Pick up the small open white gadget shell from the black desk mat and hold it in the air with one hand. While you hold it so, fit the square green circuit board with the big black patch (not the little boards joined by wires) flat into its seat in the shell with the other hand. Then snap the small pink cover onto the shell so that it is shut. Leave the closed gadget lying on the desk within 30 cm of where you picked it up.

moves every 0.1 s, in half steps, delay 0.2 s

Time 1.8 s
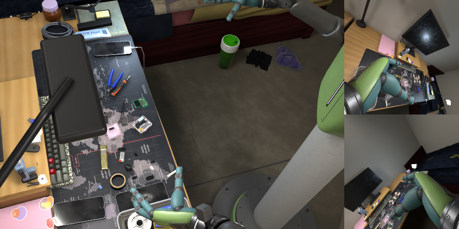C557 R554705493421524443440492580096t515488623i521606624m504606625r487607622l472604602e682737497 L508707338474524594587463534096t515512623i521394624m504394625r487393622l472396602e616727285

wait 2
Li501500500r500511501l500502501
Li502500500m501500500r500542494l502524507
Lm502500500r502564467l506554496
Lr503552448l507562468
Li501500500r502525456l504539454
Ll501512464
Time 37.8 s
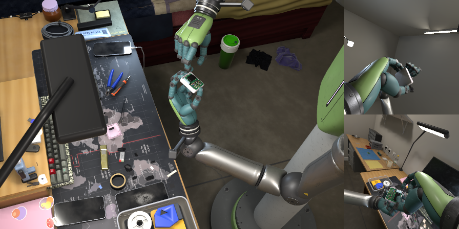C557 R531693415501593462442470424030t518517619i515581622m506543574r490540566l479540559e595660520 L530707411534407513574518436048t515482624i523419625m506419625r490457556l478458551e609752355

Rt497483499i501511498
hold
hold
hold
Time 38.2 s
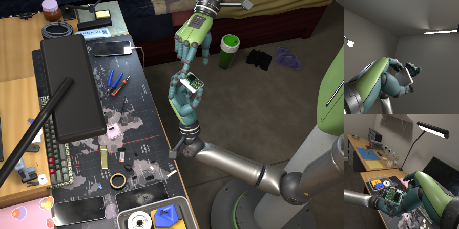C557 R531693415501593462442470424069t516490623i515604624m506543574r490540566l479540559e595660520 L530707411534407513574518436048t515482624i523419625m506419625r490457556l478458551e609752355

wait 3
R500502500t500507501i500493501
R498506501t500512501i500487501
R497512499498500501500t500516501i500484501
R497516497499500503500t500513500i500486500
R495518498499500503500t500506500i500493500
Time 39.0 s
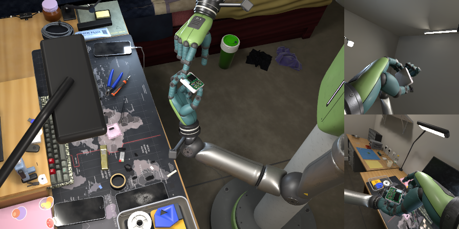C557 R530694415501592462442469424054t516499624i515593625m506543574r490540566l479540559e595661520 L530707410534407513574518436048t515482624i523419625m506419625r490457556l478458551e609752355

R495518498t500503500
R495516498t500503500i500499500
R495516498
R495514498
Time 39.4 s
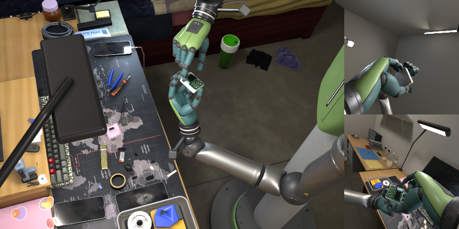C557 R529698415500592461443468425044t516506624i515585625m506543574r490540566l479540559e594663519 L530707411534407513574518436048t515482624i523419625m506419625r490457556l478458551e609752355

R496512499
R496508499
R497506499
hold
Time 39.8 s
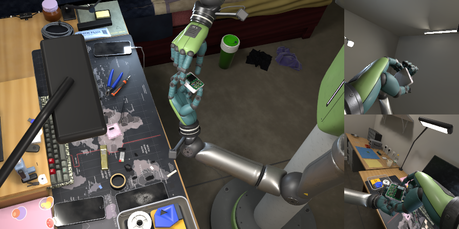C557 R528700414500592461443468425041t516508624i515585625m506543574r490540566l479540559e593665519 L530707411534407513574518436048t515482624i523419625m506419625r490457556l478458551e609752355

hold
Rt500502500i500496500
Rt500505500i500494500
hold
Rt500504500i500495500
